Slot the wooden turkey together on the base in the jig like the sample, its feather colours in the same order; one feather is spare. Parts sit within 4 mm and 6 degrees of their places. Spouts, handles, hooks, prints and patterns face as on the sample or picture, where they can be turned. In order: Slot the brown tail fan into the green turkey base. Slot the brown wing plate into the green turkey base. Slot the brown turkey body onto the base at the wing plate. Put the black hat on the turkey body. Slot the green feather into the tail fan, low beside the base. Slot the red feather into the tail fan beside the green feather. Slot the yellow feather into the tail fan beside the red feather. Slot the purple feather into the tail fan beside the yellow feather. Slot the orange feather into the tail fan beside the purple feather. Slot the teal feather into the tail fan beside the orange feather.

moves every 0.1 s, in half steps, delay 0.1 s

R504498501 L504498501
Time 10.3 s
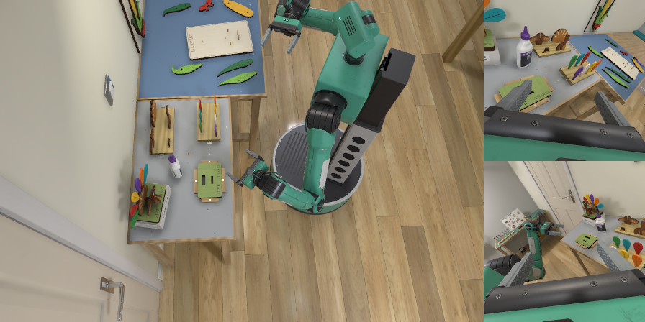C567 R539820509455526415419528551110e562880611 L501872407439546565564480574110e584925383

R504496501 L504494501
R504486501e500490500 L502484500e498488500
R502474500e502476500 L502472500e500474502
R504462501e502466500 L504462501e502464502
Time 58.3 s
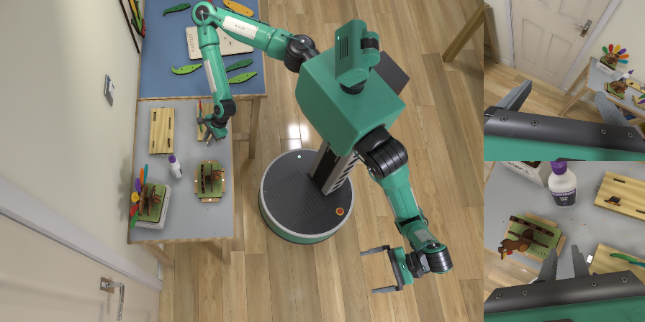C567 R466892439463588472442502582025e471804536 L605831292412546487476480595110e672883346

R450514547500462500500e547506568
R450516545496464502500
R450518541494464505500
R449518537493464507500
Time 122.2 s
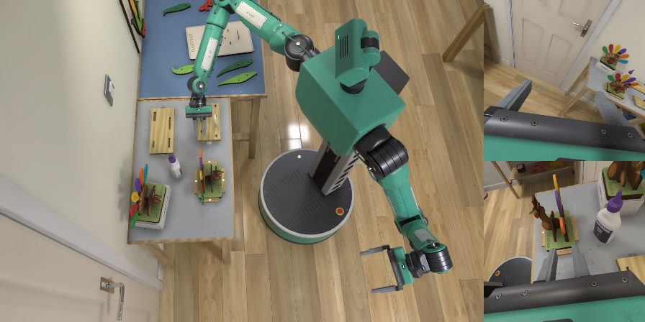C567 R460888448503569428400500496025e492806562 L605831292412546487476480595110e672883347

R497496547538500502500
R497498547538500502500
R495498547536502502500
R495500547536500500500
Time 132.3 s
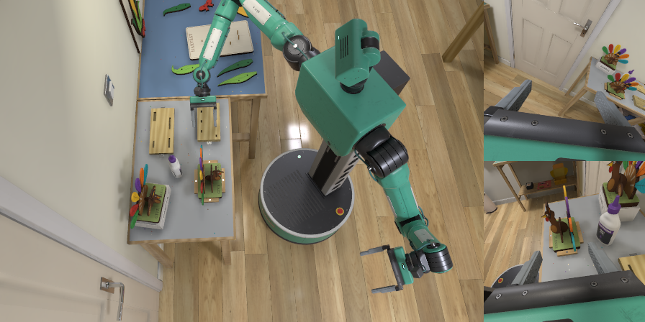C567 R465883454503553415400499496081e501806570 L605831292412546487476480595110e672883346

hold
hold
hold
hold
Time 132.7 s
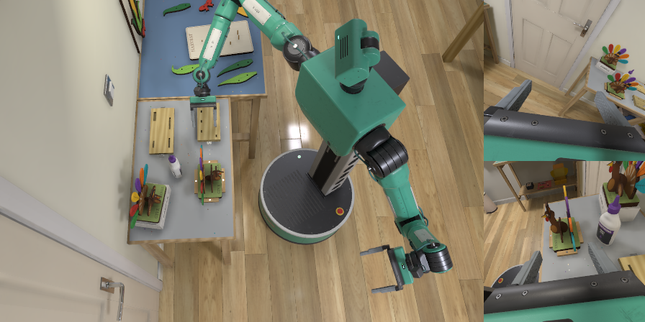C567 R465883454503553415400499496081e501806570 L605831292412546487476480595110e672883346

hold
hold
hold
hold
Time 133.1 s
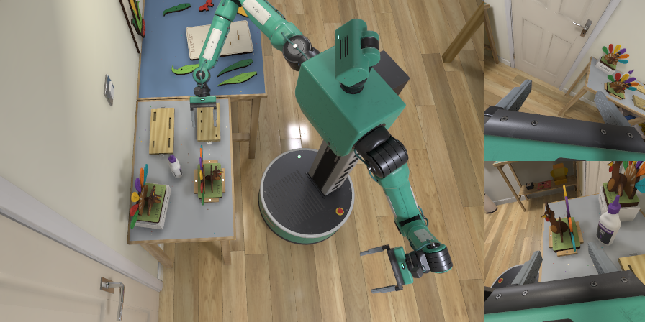C567 R464883454503553415400499496081e501806570 L605831292412546487476480595110e672883346

done
